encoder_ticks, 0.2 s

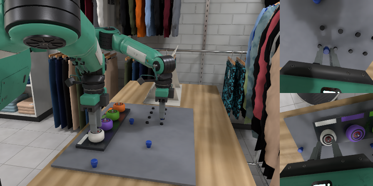R joints 110 35 -119 128 -88 67 -74, 428 -123 81, 0 0 -100, 30 95 0, 31. L joints 91 14 -103 71 -86 78 -141, 684 38 45, 0 0 -100, 30 95 0, 19. Torso joints 552. Base. Camera 503 -834 421, 10 95 -30, 100 -10 1
3294,2442,697,3500,1050,2805,1207,31,3079,2211,876,2861,1074,2934,448,19,552,0,0,2048

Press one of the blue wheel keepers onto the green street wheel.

3315,2524,666,3523,1042,2809,1146,31,3103,2256,875,2983,1071,2937,522,0,554,0,0,2048
